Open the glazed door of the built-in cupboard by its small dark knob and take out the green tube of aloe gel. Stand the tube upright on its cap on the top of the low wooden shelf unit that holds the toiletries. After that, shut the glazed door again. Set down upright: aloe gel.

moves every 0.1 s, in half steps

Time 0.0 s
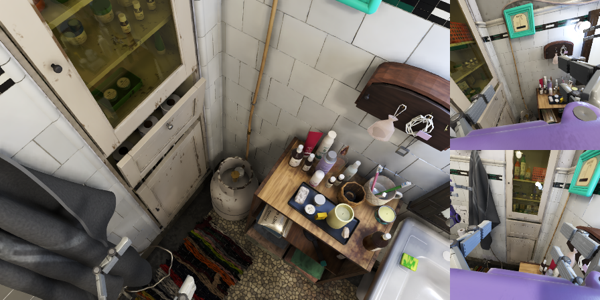C563 R611638306415512551552510585128e679714268 L470638274550511586586497450128e412711231

hold
R498506504 L498506504
R498522510497500500500e503516503 L498520510497500500500e497516500
R498538513e504532507 L498536513e491530502
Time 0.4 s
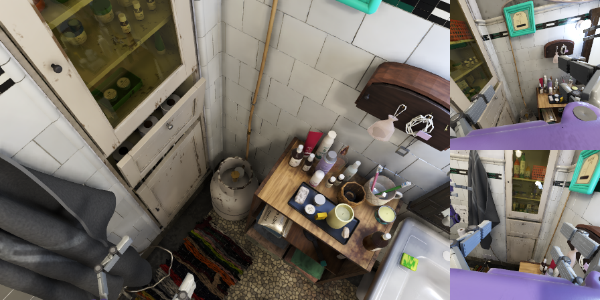C563 R610642307415513551552512584128e679715268 L469642275550512586587496450128e412713231

R499550508497500500500e502546514 L499548508497500500500e489542509
R501550502e500550516 L501550502e493546514
R500548497e499548514 L502548499e495546512
R499540496e499542514 L502542496e494540511
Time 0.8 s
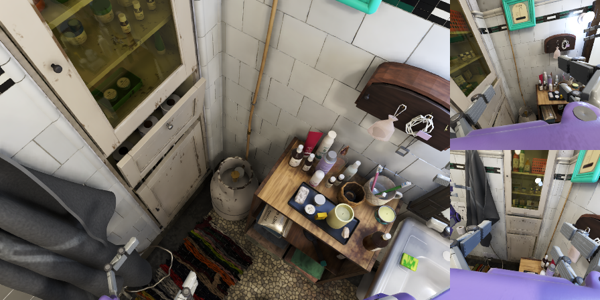C563 R611653308415513551552512584128e679727270 L469653276550512586587495450128e410723233

R499532496e502534514 L500534497e492530509
R500536497e502538514 L500536497e494534511
R500538497e501540513 L502536496e495534510
R500534497e501538510 L502534496e497534508
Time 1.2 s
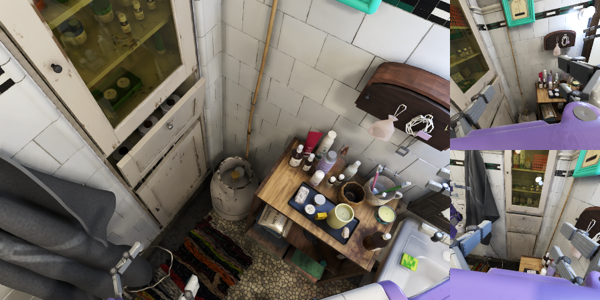C563 R611661308415513551552512584128e679735273 L470661275550512586587495450128e409730235

R500530497e502532509 L500532497e495530507
R500536494503500500500e501538510 L500536497502500499500e497536508
R500540494e499544511 L500540494503500500500e497540508
R500532494e501536510 L500534494e497532508
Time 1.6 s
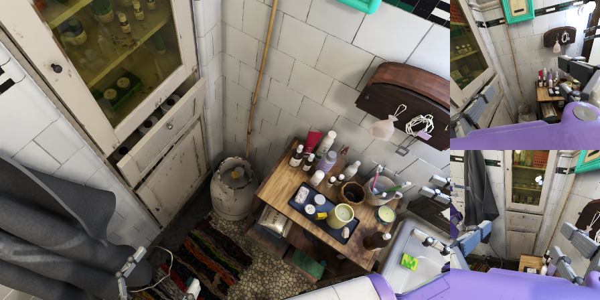C563 R611669307415512551553511584128e679744275 L470669274550511586587496450128e408738237

R500520494e502522509 L502522496e497520505
R502508496 L502508496
hold
R500500500
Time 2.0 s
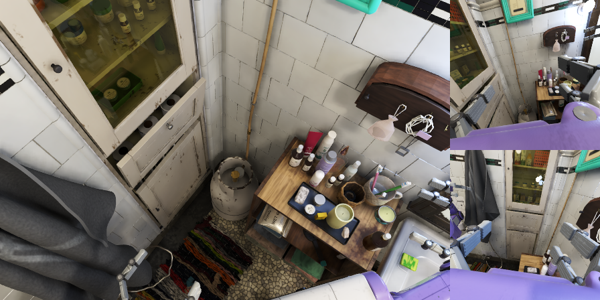C563 R611670306415512551552511584128e680746277 L470671273550511586587496450128e407740237

L500504503500500500500
hold
L501500502
L512492514504506502500
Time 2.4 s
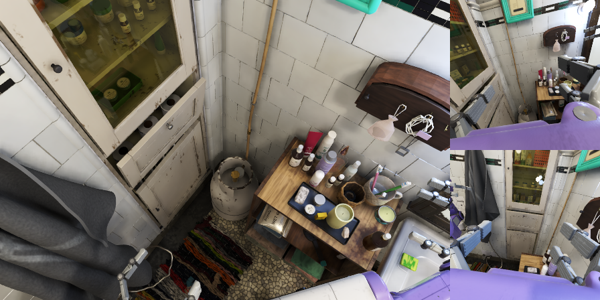C563 R611671306415512551552511584128e679746277 L470671274550511586587496450128e407740237

L523480530507514505492
L537468552512520508500
L548458567519524507487
L547450576524526503500
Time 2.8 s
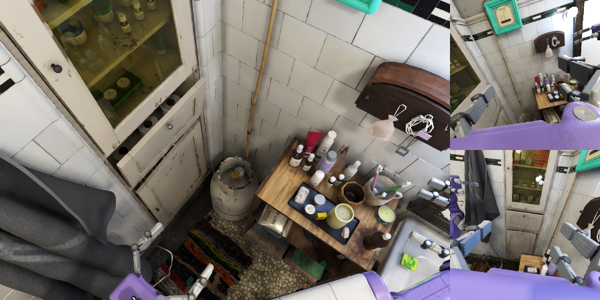C563 R611671306415512551552511584128e679746277 L479663286563505577577507437128e407738239

L539448578527524500482
L524450577530520492500
L513452573531516487477
L504456568531514481500
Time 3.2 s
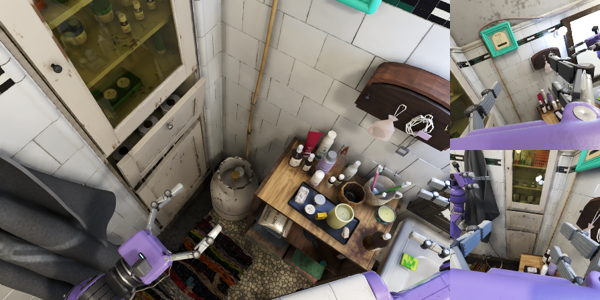C563 R611671306415512551553511584128e679746276 L484652302573487567568517429105e408737244

L497458564531512478494
L487462559530508477500
L482466555527506474495
L478468551526504472500
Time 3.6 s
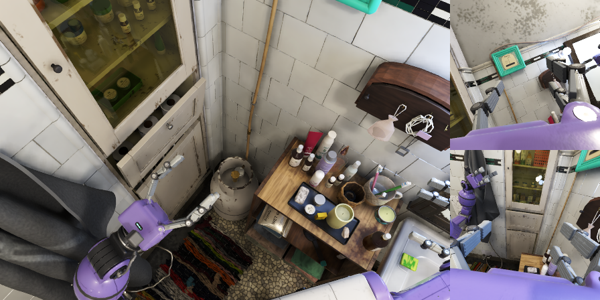C563 R611671306415512551553511584128e679746276 L482645313573464558567521428095e411744254

L473470548523504472495
L469472543522504470500
L467474542521502469495
L463476540521502469500
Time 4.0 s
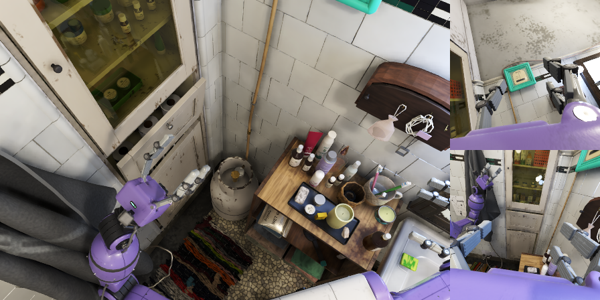C563 R611671306415512551553511584128e679746276 L475638324563437547569517430085e417753267

L462478538521502469495
L461480537519502467500
L459482535516502467494
L458482534515502466500
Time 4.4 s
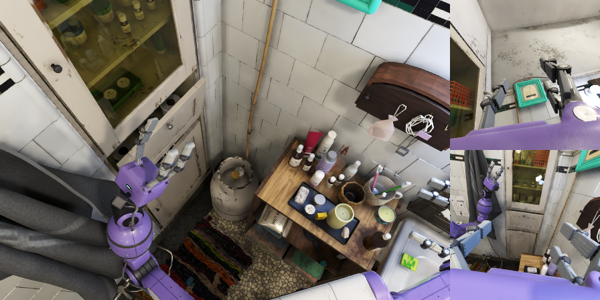C563 R611671306415512551552511584128e679746276 L466633332546419536571510430074e430763282

L457484532514500464495
L457486532512500465500
L454486532509500465495
L453486531509500465500
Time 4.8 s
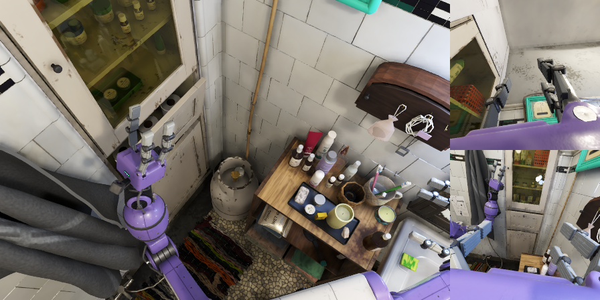C563 R611671306415512551552511584128e679746276 L456630339523407528572497430064e444767295

L451488529508498464495
L453490531505498464500
L451492529503498463495
L451494526503498463500
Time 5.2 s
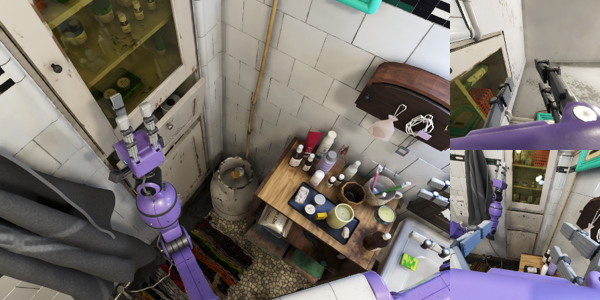C563 R611671306415512551552511584128e679746276 L446628346497403524570480431053e456767304

L451494526500498463495
L456494528495498464500
L453498525493496464497
R499500498 L456500525488496465500
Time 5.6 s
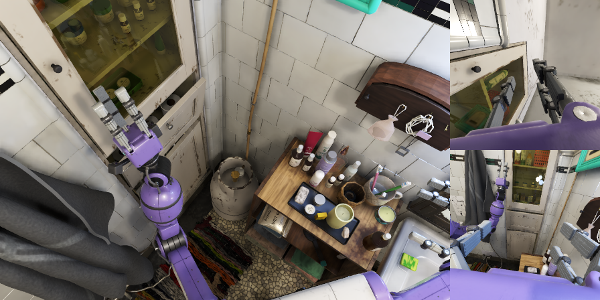C563 R611671306415512551552511584128e679746276 L436627352470408527563460433045e453763304

L461500526485496468500
L463500524482494468500
L466500525481494469500
L470500521478494472500
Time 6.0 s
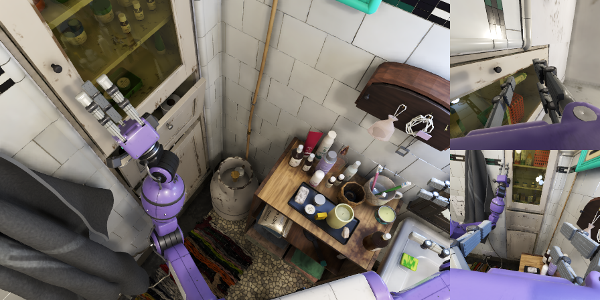C563 R611671306415512551552511584128e679746276 L428627357449422536553438442045e450755305

L475504519476494473500
L475504517475494474500
L478502517472494477500
L482502516470494478500
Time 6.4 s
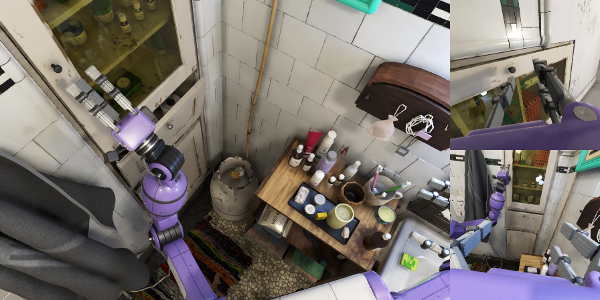C563 R611671306415512551552511584128e679746277 L423628361434441547543419459045e451745308

L485506516472494480500
L489506512476496484500
L491502508482498489500
L495500504489498494500
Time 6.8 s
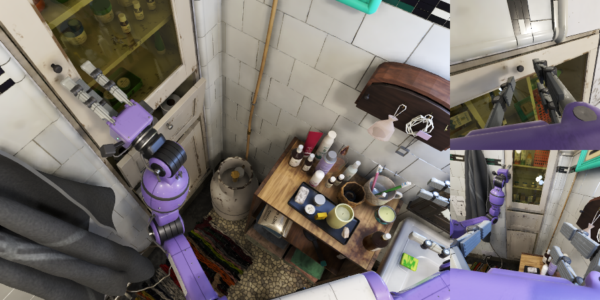C563 R611671306415512551552511584128e679746276 L420629363427457553535410474045e452737311

hold
L500500500
hold
hold
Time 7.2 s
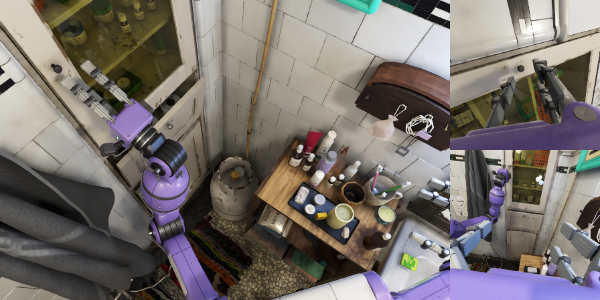C563 R611671306415512551552511584128e679746276 L420629364427458553534409475045e453736311

hold
hold
hold
hold
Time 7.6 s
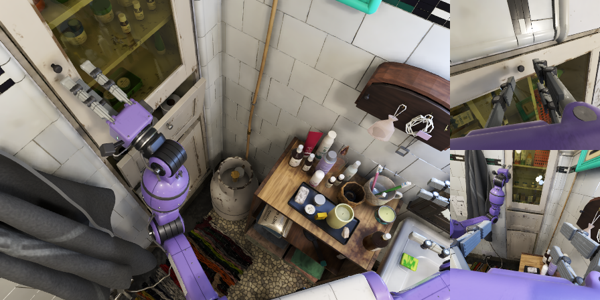C563 R611671306415512551552511584128e679746276 L420629364427458553534409475045e453736311

hold
hold
hold
hold
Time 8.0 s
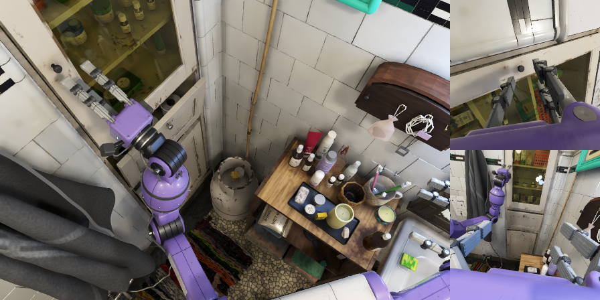C563 R611671306415512551552511584128e679746276 L420629364427458553534409475045e453736311

hold
hold
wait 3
L495498504500500500496
L488496508500500500493
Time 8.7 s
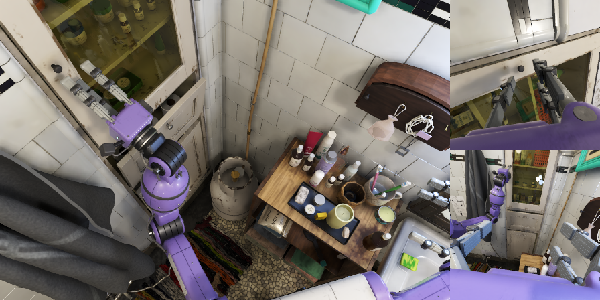C563 R611671306415512551552511584128e679746276 L420628364427458553534409475045e453736311

L481494514
L475492519500500500492
L473492521
L475492519
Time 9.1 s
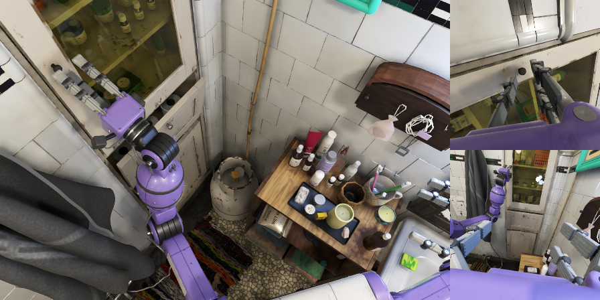C563 R611671306415512551552511584128e679746276 L415627368427458553534409475035e452733311

L481492514
L487494509
L491498505
hold
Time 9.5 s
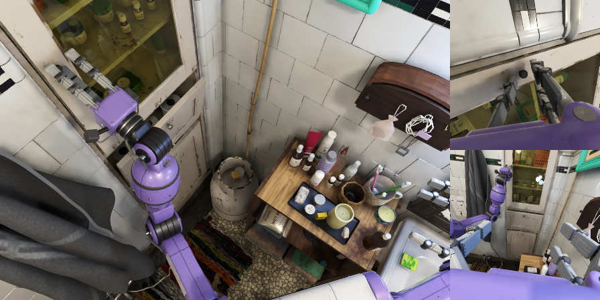C563 R611671306415512551552511584128e679746276 L412626370427458553534409475035e451732310

L500500500
L500500500500500500477
hold
hold
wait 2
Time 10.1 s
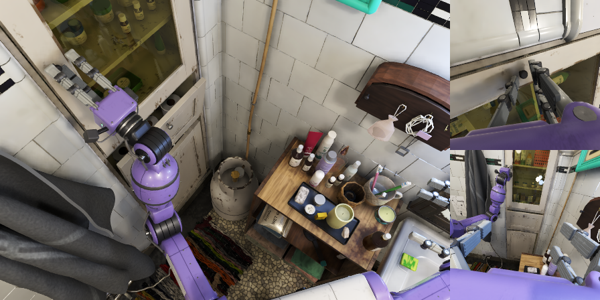C563 R611671306415512551552511584128e679746276 L412626370427458553534409475022e451732310

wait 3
L502498499500500500495
hold
L509498495
L519498489500498500500
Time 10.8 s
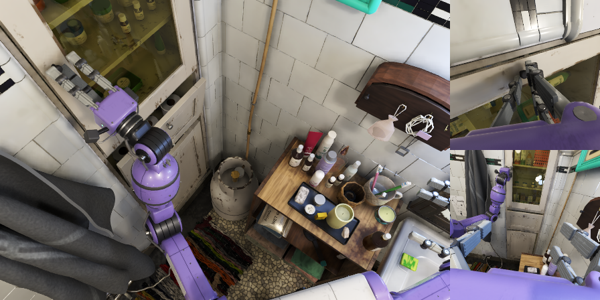C563 R611671306415512551552511584128e679746276 L412626370426458553534409475015e451732311

L537498478500494500500
L553498470500492500500
L570498465500492500500
L579498463500490500500
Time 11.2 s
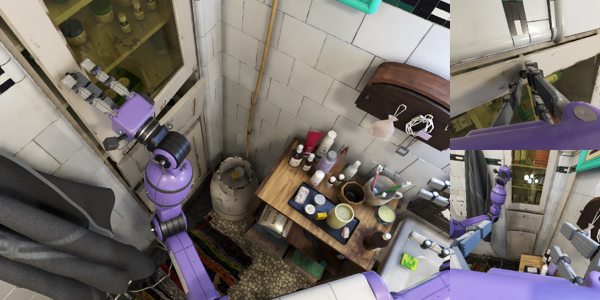C563 R611671306415512551552511584128e679746276 L423626364423458548535409477015e456732313

L585498466501490502500
L587498469500490503500
L588498474498490501500
L588498476500490500500
